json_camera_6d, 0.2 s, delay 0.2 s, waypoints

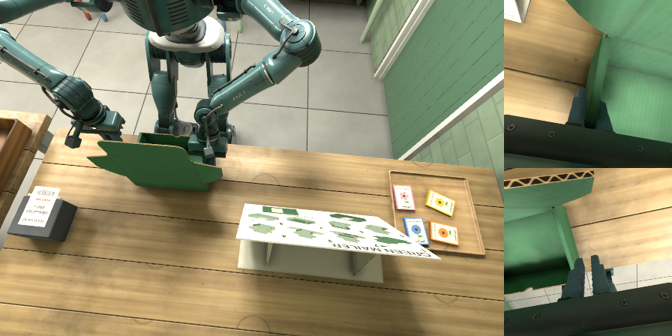R -402 -80 786, -2 41 91, -100 -7 1, 12. L -137 9 871, -5 78 62, -100 -8 2, 9. Base. Camera 829, 2 -40 -91
{"right": {"position": [-0.402, -0.080, 0.786], "rotation": [-0.066, 0.910, -0.410, -0.998, -0.068, 0.011], "gripper": 0.012}, "left": {"position": [-0.137, 0.009, 0.871], "rotation": [-0.066, 0.620, -0.782, -0.996, -0.084, 0.018], "gripper": 0.009}, "base": [0.000, 0.000, 0.000]}

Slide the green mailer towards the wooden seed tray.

{"right": {"position": [-0.402, -0.080, 0.786], "rotation": [-0.067, 0.909, -0.412, -0.998, -0.069, 0.009], "gripper": 0.012}, "left": {"position": [-0.056, 0.015, 0.870], "rotation": [-0.063, 0.617, -0.784, -0.997, -0.081, 0.016], "gripper": 0.000}, "base": [0.000, 0.000, 0.000]}
